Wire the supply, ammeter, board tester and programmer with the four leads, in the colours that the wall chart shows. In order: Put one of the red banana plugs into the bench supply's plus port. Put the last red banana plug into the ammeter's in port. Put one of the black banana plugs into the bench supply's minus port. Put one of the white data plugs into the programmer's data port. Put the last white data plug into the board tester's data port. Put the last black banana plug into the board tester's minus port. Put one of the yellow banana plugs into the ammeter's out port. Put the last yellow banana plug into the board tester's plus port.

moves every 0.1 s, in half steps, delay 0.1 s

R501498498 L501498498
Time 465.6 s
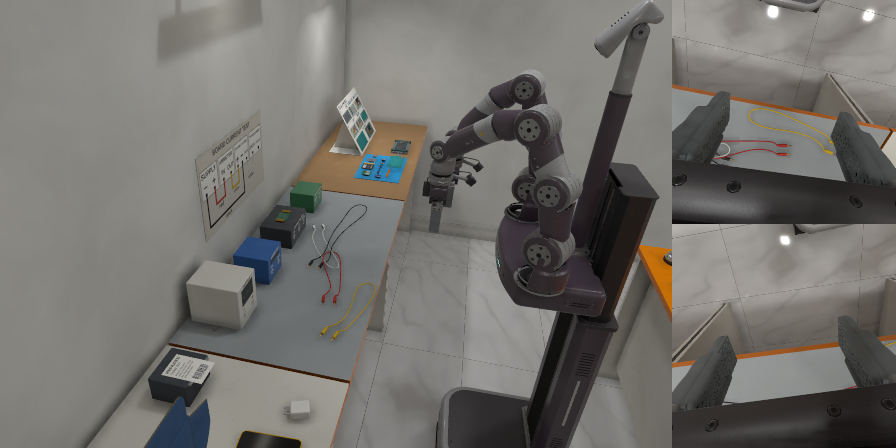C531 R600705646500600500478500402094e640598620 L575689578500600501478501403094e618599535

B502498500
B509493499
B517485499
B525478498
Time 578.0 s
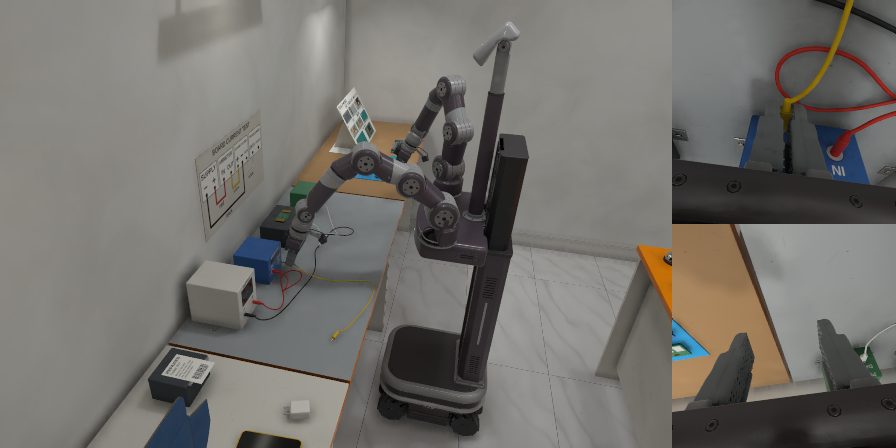C531 R565732760459591511475500403060e607625717 L458759623473596507475500403009e522655617

L491498503
L491498503
L489498502
L486498502
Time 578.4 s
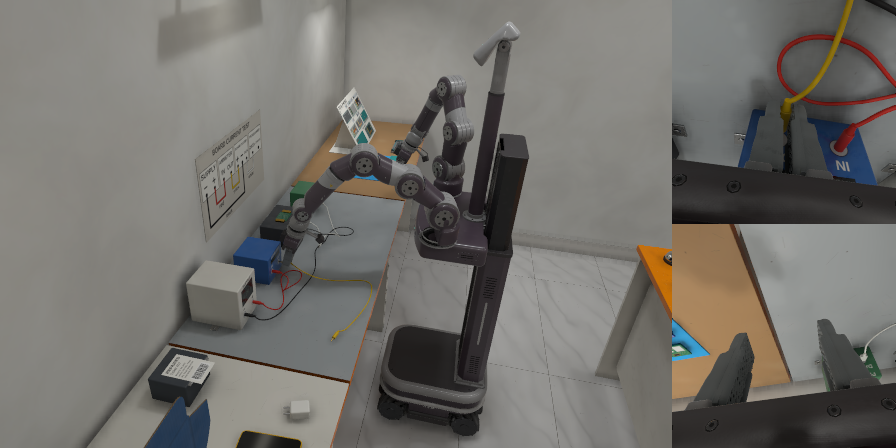C531 R565732760459590511475500403060e607625717 L457759624474596507475500403009e521657617

hold
hold
hold
hold
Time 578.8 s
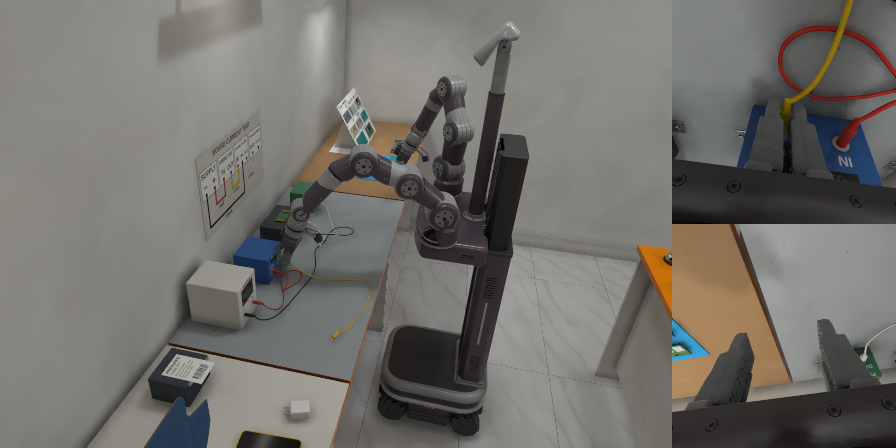C531 R565732760459591511475500403060e607625717 L455759624473596507474500403009e521657617

L494500501
L488500504
L485500504
L481500503
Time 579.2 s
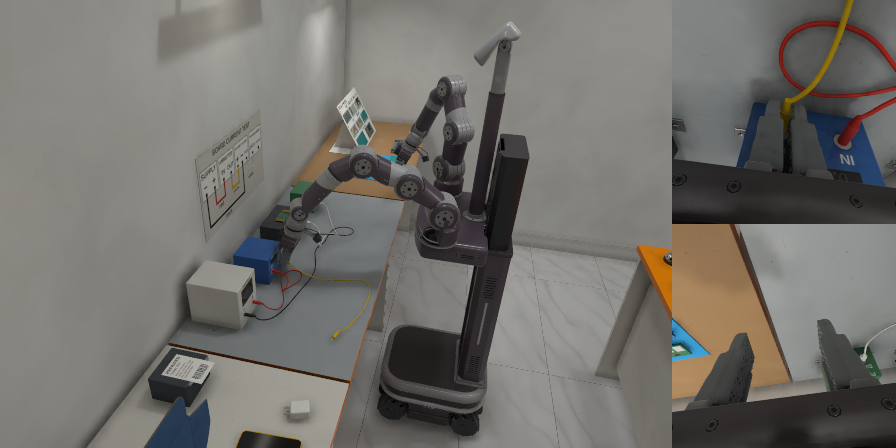C531 R565732760459590511475500403060e607625717 L454759624474596507475500403009e520658618

L477500506
L474500506
L479500505
hold
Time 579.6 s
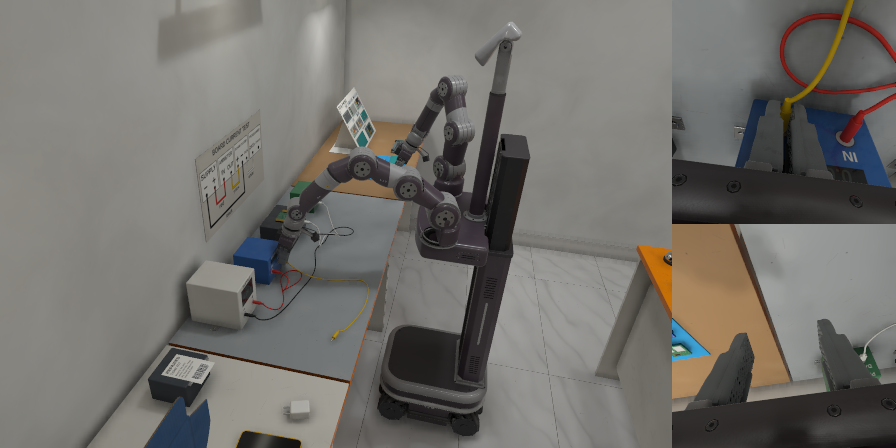C531 R565732760459590511475500403060e607625717 L453759625475597507475500403009e519660618

hold
hold
L489500502
L498500499
L503500500
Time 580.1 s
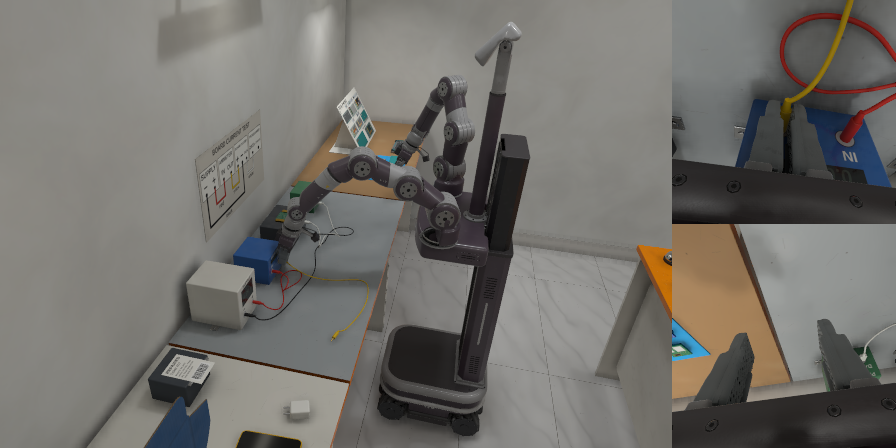C531 R565732760459590511475500403060e607625717 L453759625474596507474500403009e520659618

L506500499
hold
hold
L506498499500500500516
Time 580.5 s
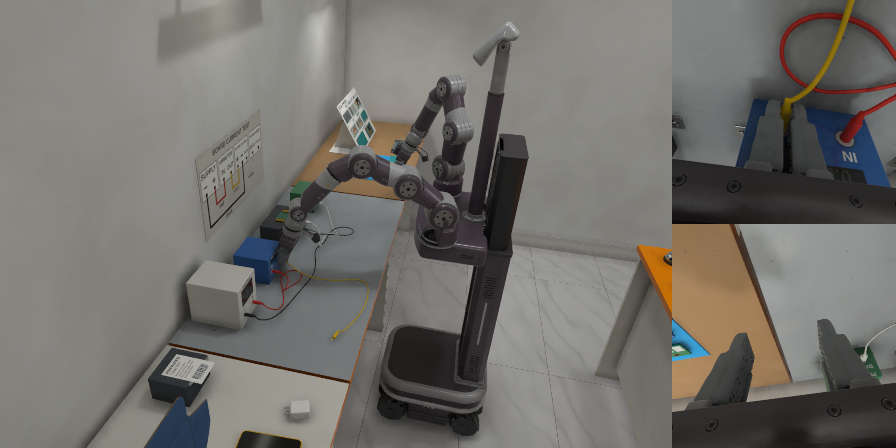C531 R565732760459591511475500403060e607625717 L453759625473596507475500403010e520658618

L506496499
hold
L503492500
L512478496
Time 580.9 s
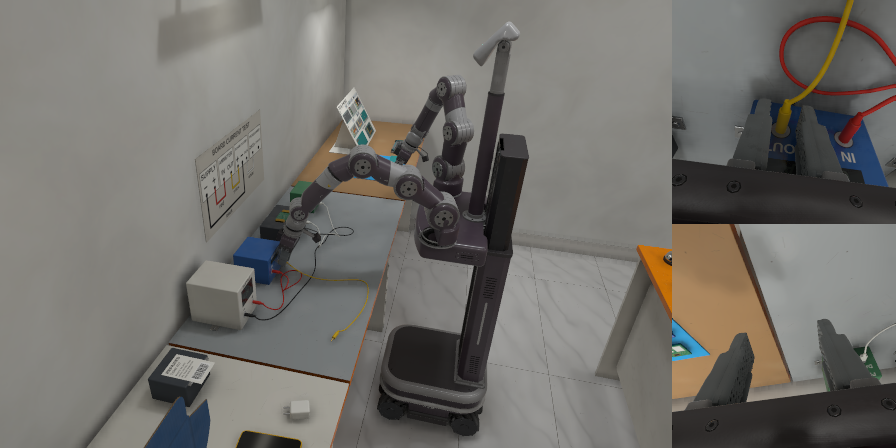C531 R565732760459591511475500403060e607625717 L454758624473596507475500403025e521657618

L522462489500498500500
L538456463500486500500
L551462438500472500500
L554478416500462500500
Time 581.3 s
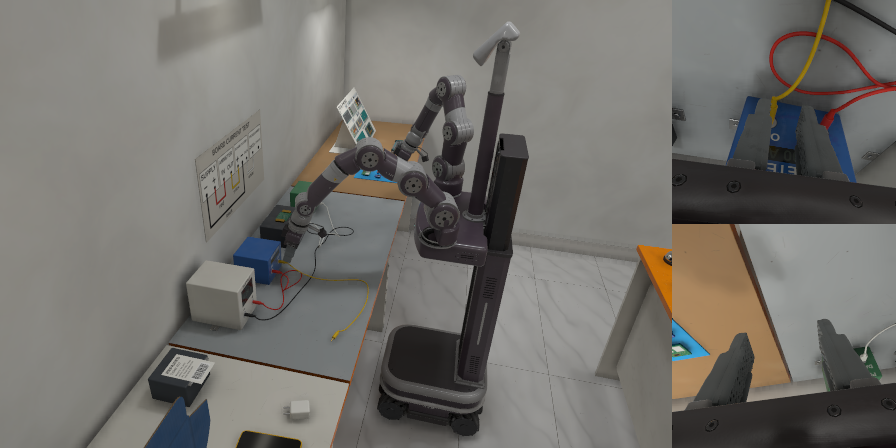C531 R565732760459591511475500403060e607625717 L461750617472596504485500401025e528648614

L553494403500456500500
L554502398500454497500
L554504398500454497500
L556504398498454499500
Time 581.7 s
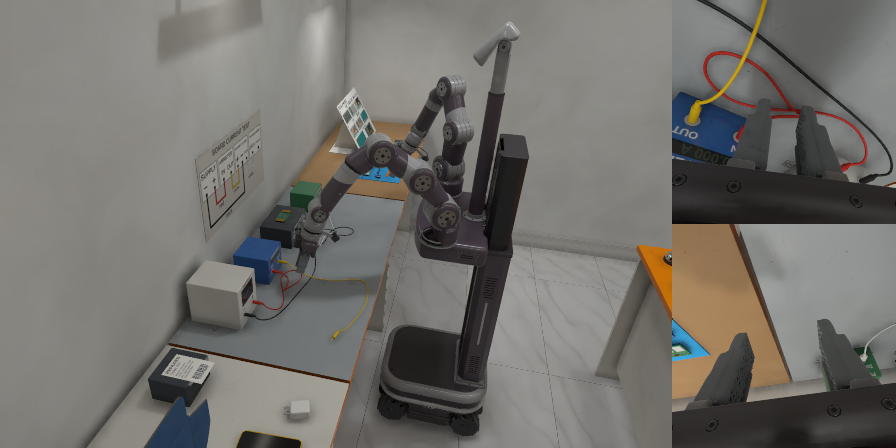C531 R565732760459591511475500403060e607625717 L474750592473596494523501403025e534643605

L556502398498452499500
L556502398498452499500
L555502397498452499500
L556504398498452499500
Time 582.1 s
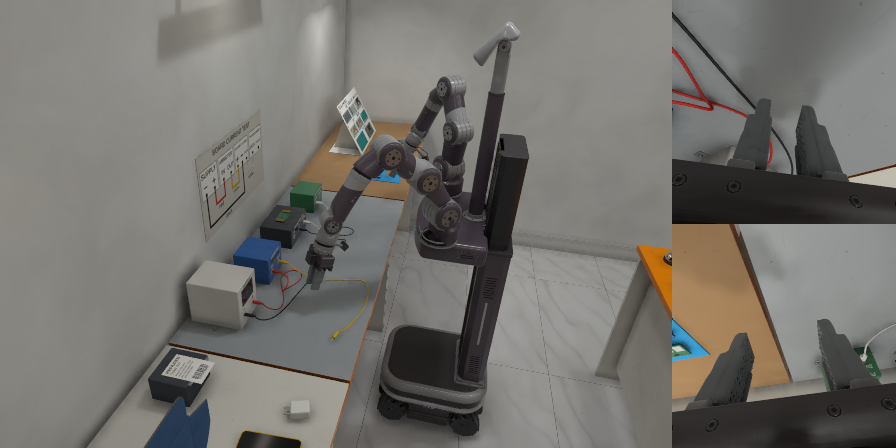C531 R565732760459591511475500403060e607625717 L486751570477596485556501417025e538642596

L555504400498454499500
Re501500498 L555502400498454499500e513500453
L556504402498454499500
L551510413498458499500
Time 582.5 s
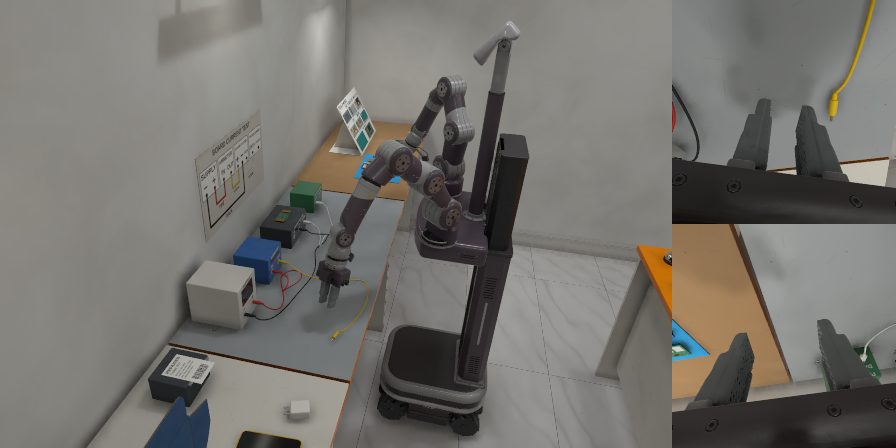C531 R565732760459590511475500403060e607625717 L496752551483596479579501438025e542642585

L540518428498466499500
L525524454497478500500
L512526479497490500500
L506516492
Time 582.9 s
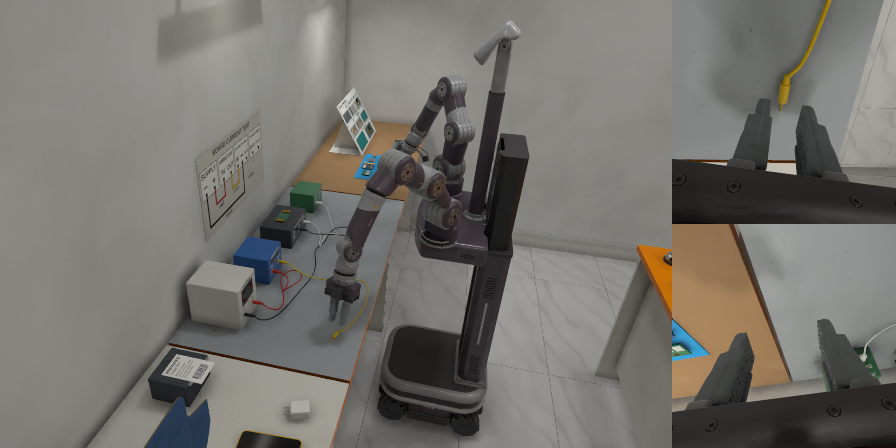C531 R565732760459590511475500403060e607625717 L502757540486596476588501453025e542647579

hold
L502498501500500500500
hold
hold
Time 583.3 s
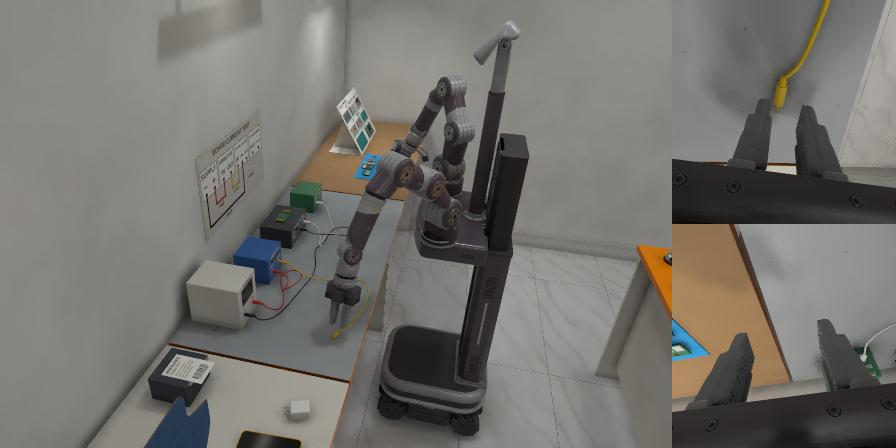C531 R565732760459590511475500403060e607625717 L502758540487596476588500453025e542647579

L497514498
L492530497500498500500
L493536500
L496534499
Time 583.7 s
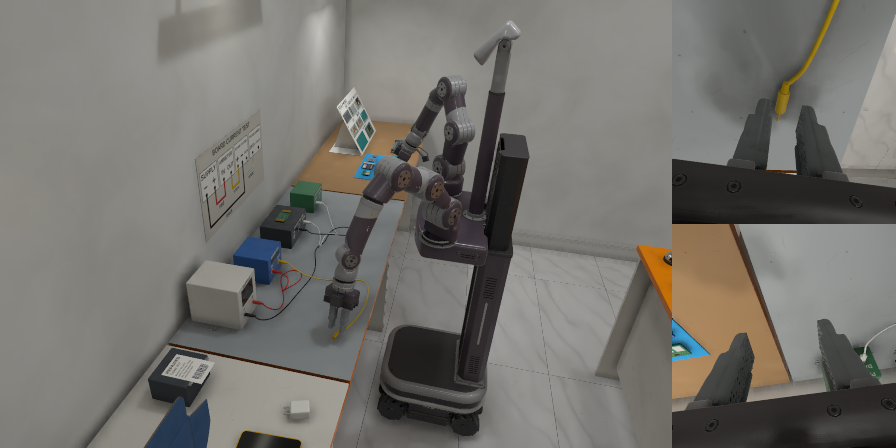C531 R565732760459590511475500403060e607625717 L500763539487596476589500454025e539651577

L500526500
L502518501
L502508501
hold
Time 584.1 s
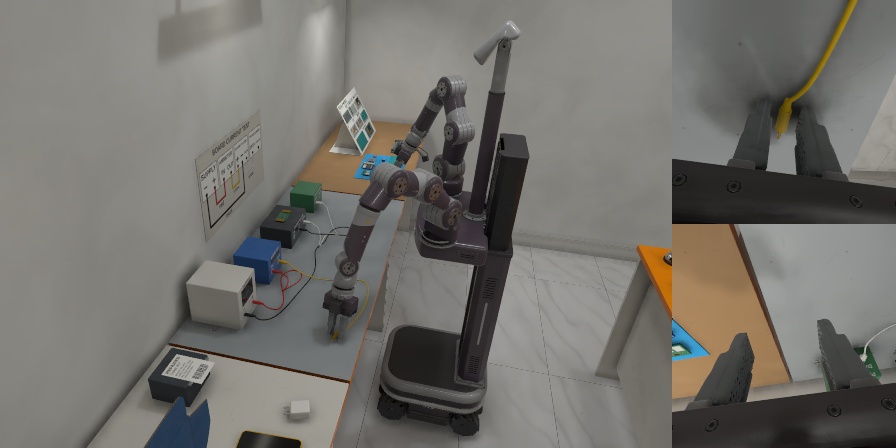C531 R565732760459590511475500403060e607625717 L500767539487596475589500454025e537654576

hold
L502502501500500500475
hold
hold
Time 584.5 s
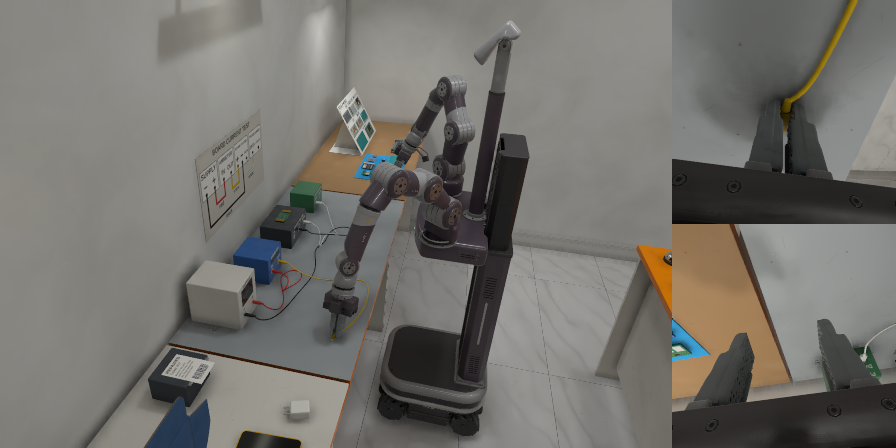C531 R565732760459590511475500403060e607625717 L500767539487596475589501454009e538654576

hold
L500498500
L500478500
L499452504500502500500
L495434528501508498500
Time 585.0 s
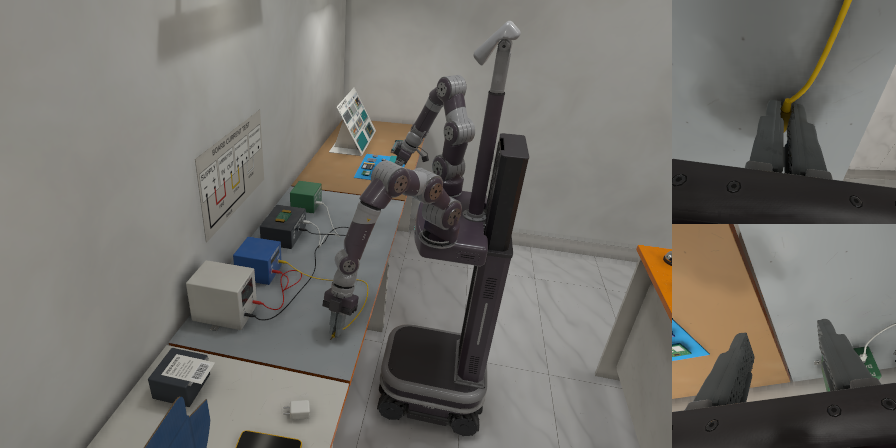C531 R565732760459591511475500403060e607625717 L500763540486596476588501453009e539651577

L489428554500518500500
L483452583500528500500
L480482603501534498500
L477496610501538498500
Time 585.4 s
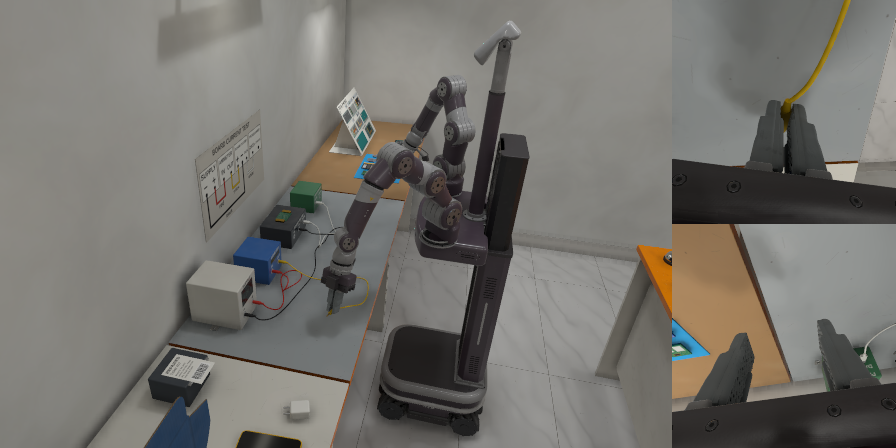C531 R565732760459590511475500403060e607625717 L497753556483596478578500437009e542642589

L476500612502538501500
L476500612502538501500
L477500613503538500500
L480500613503538500500
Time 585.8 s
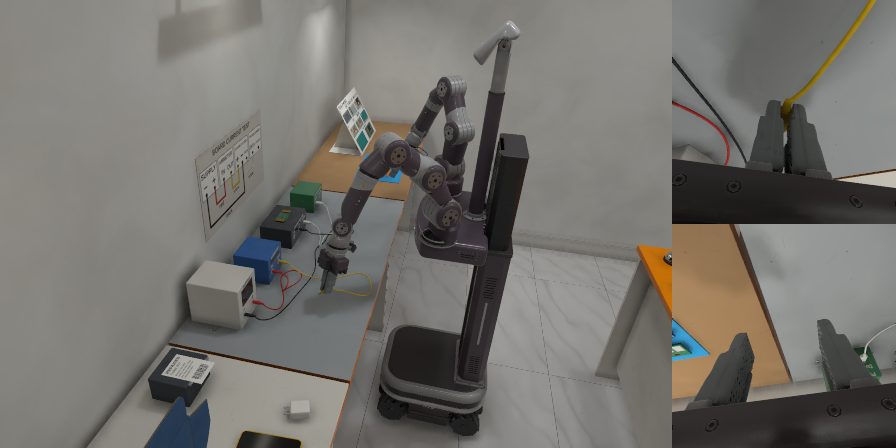C531 R565732760459591511475500403060e607625717 L491753581477596484557499418009e540639600

L477500613502538501500
L479500614502538501500
L479500614503540500500
L480500613503540500500
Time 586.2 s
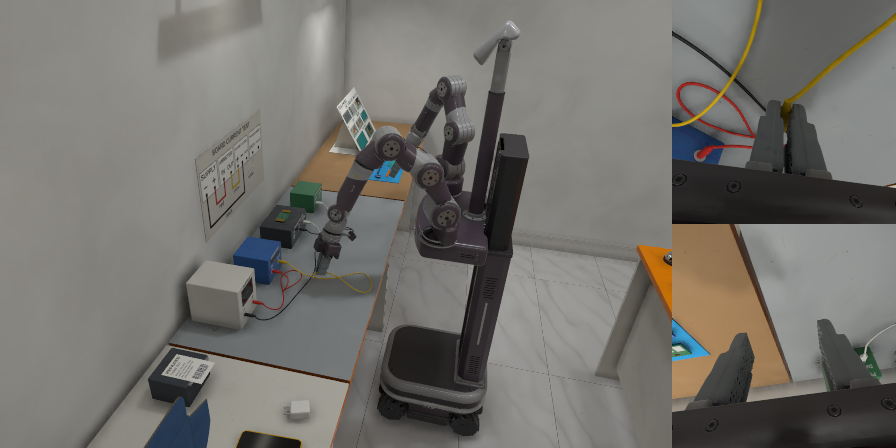C531 R565732760459591511475500403060e607625717 L486752608473596492527499404009e538639612

L480500613502538501500
L479500614502538501500
L479500614502538501500
L479500614502538501500
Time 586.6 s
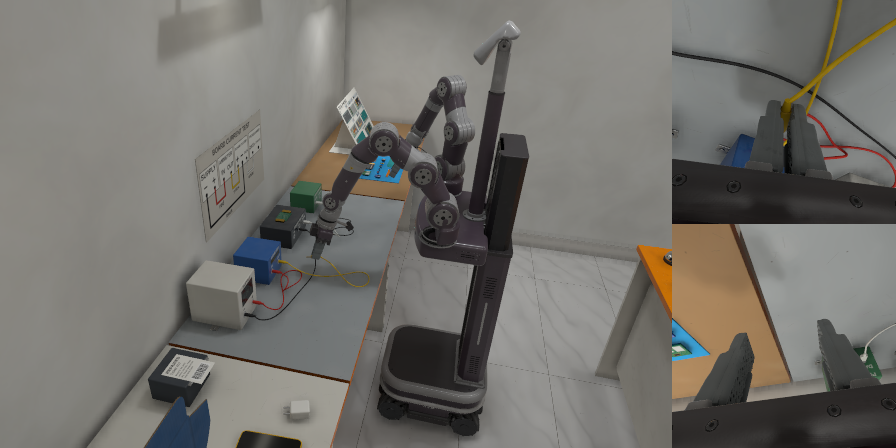C531 R565732760459591511475500403060e607625717 L481752633472596500499499400009e536641624

L479500610503538500500
L479504597503534500500
L477508579502526501500
L475512551502516501500
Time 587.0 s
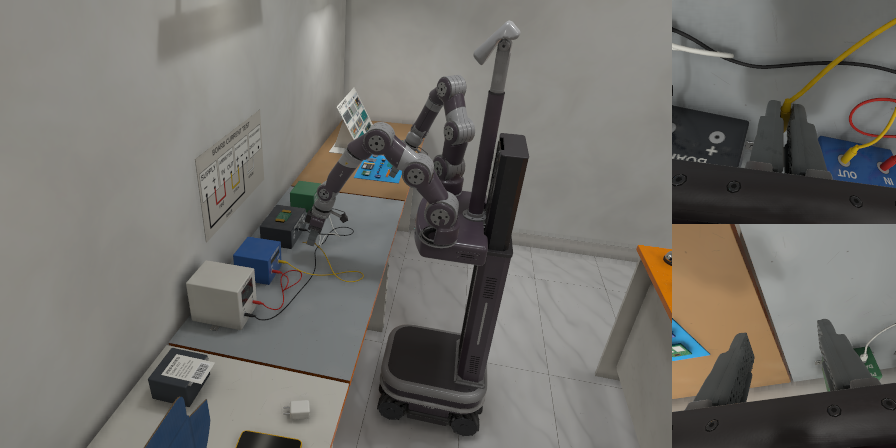C531 R565732761459591511475500403060e607625717 L476754652473596506477499403009e533645633

L476512524502508501500
L486508510
hold
hold
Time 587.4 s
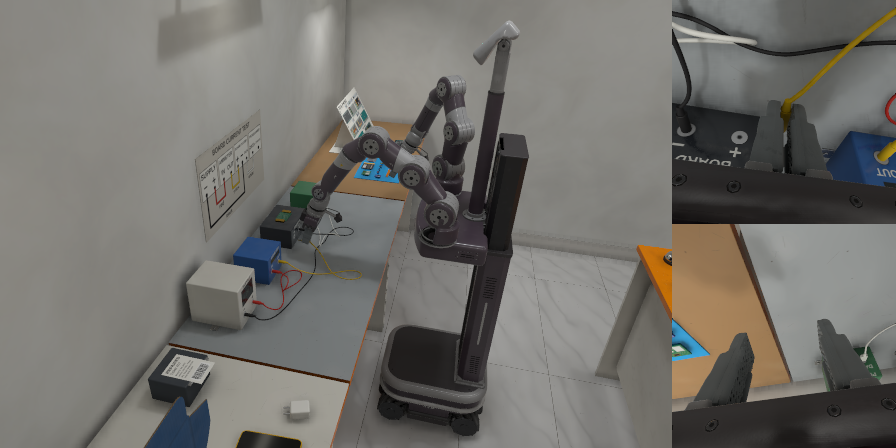C531 R565732760459591511475500403060e607625717 L473755654473596507475500403009e531648635

L501498498
L502500501
L501504516
L503508531
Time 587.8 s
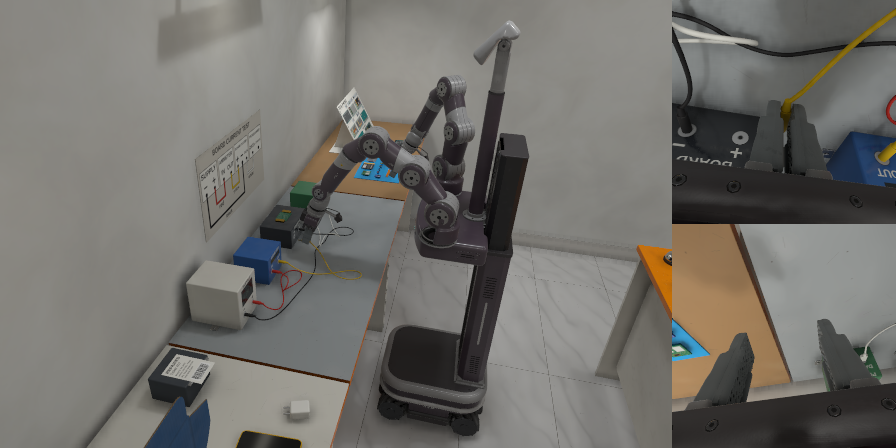C531 R565732760459591511475500403060e607625717 L473756656473596507475500403009e531649636

L500512542
L497512547
L490508535
L485504519
